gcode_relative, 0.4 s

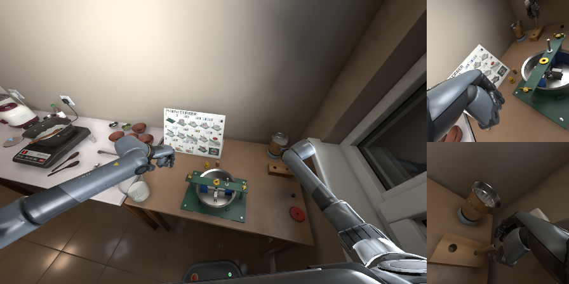R 591 -494 148, -4 -14 -99, 81 -58 5, 30, tips 17 24 123, 26 70 124, 6 70 124, -13 41 67. L 532 168 249, 0 -1 -100, -76 65 -1, 0, tips 24 -44 81, 23 -47 123, 6 -43 75, -13 -40 67. Base. Head -4 46. Camera 131 -6 799, 69 -5 -72, -7 -100 0

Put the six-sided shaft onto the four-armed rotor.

T1 G91 G1 X0.9 Y-0.5 Z-18.4 A0.0 B-0.2 C0.0 S29.4
